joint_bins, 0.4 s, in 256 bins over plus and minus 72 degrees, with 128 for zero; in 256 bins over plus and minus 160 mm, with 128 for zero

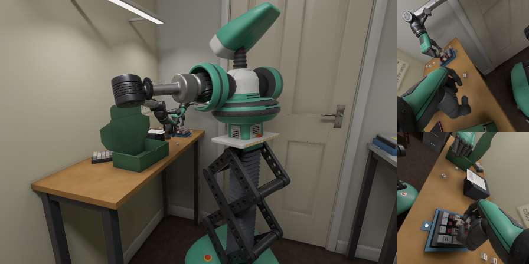R joints 64 8 -44 54 76 -88 -73, 553 -4 55, 1 0 -100, -24 97 0, 4, tips 18 33 107, 18 59 108, 6 45 63, -10 42 56, -22 42 51. L joints 56 92 -72 139 82 -39 -12, 331 199 66, 1 0 -100, -55 84 -1, 16, tips 17 -25 107, 17 -69 108, 7 -43 74, -10 -40 66, -21 -39 60. Torso joints 283. Base. Camera -607 755 392, 75 -60 -26, -62 -78 0

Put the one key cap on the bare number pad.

132 122 124 119 130 117 106 0 128 128 128 128 128 128 128 128 128 128 128 128 128 128 128 128 128 128 128 128 128 128 43 128 128 128 128 128 128 128 128 128 128 128 128 128 128 128 128 128 128 128
